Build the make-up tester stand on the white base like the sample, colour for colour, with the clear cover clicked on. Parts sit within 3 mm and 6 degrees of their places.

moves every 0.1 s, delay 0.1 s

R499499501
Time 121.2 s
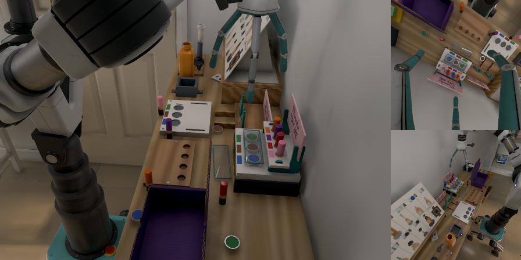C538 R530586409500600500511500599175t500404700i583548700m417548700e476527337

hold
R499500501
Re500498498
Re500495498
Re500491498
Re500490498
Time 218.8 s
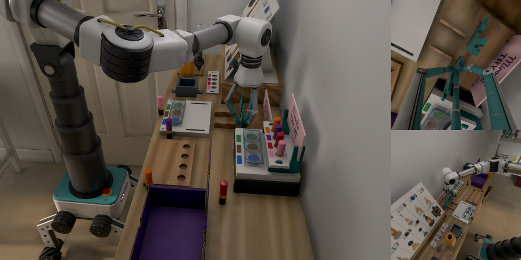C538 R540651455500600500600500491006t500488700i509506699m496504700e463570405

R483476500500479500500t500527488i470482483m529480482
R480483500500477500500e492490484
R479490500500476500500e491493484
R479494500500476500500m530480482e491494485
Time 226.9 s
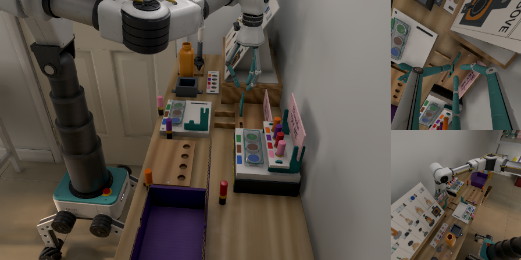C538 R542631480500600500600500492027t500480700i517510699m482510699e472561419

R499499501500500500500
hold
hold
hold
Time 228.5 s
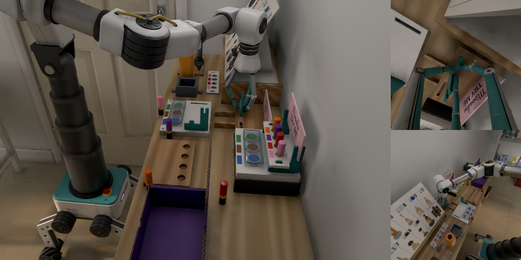C538 R542653479500600500600500491018t500485700i514508700m486508700e471571421

Rt500505500i495497500m505497500
Rt500505500i495497500m505497500
Rt500501500i499499500m506497500
Rm506496499
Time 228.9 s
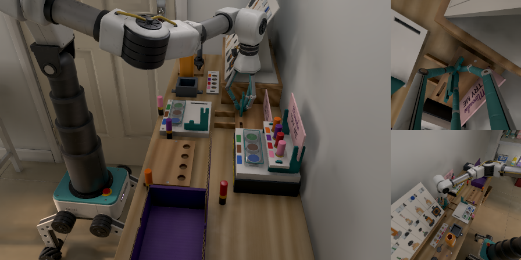C538 R542653479500600500600500491008t500489700i508506700m491506700e471571421

Rt500504499i497497499m503497499
Rt500514495i484491493m513491493
R499493501t500524490i473484486m525484485
R499482501500499500500t500530486i468480481m532479479
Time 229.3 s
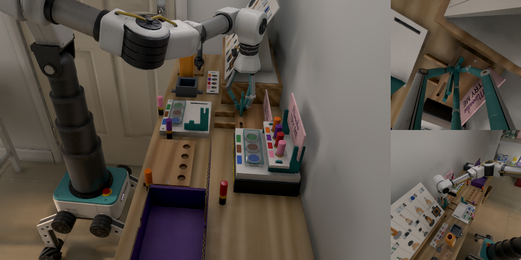C538 R542653479500600500600500491003t500490700i506505699m495505700e471571421

R497468500500494500500t500528487i470480482m531479481
R492458498500487500500e500479487
R487459495500481500500t500527488i469480482m530479482e498478482
R483467492500478500500
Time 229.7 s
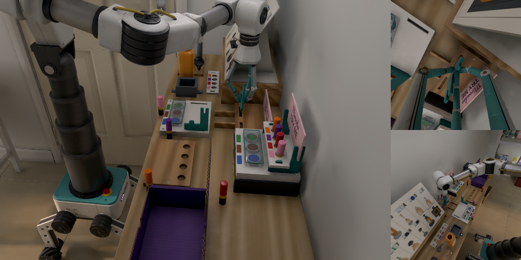C538 R541643479500600500600500499001t500492699i504504698m497505699e471567419

R479480491500477500500
R477490491500476500500
R476497493500476501500
R476500495500476501500
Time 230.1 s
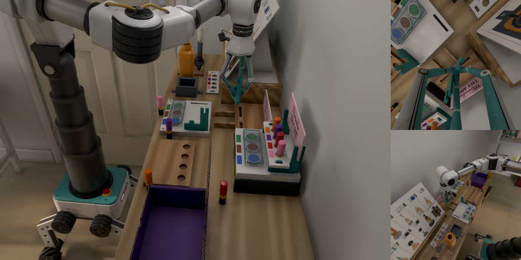C538 R534637476501600500597499525001t500492699i504505698m497505699e469563412

R475502499500476501500
R475502504500476500500
R476502508500476500500
R477502511500476500500e497499494
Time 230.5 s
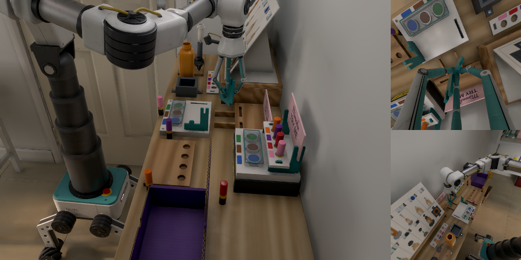C538 R527638475500600501586500551001t500492699i504505698m497505699e466563406

R478503513499476500500
R479503515499477500500m529478482
R480502516500477501500
R481502518500476501500
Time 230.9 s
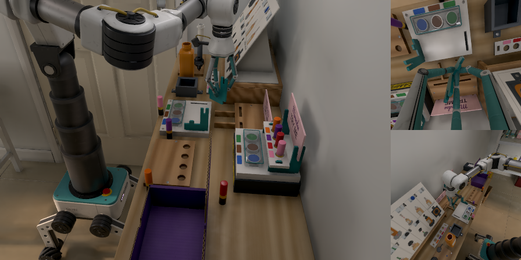C538 R520639479500600500569500572000t500492699i504504698m497505699e465563405

R481502518500476500500
R481502519500476500500
R481503519500476500500
R482504519500476500500
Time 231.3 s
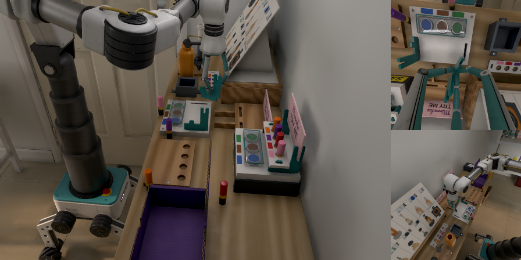C538 R514640485500600500547500588000t500492699i504504698m497504699e466564406

R482506518500477500500
R483509518500477500500e502502505
R485512515500480500500
R489515512500483500500
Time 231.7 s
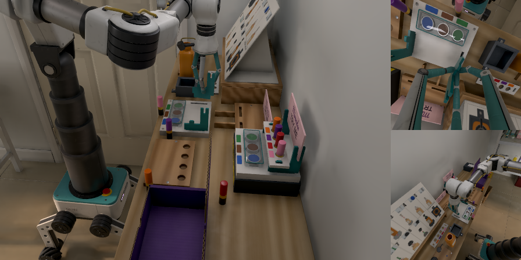C538 R508643490500600500522500598000t500492699i504504698m497504699e467565409

R493513508500489500500
R496509504
hold
hold
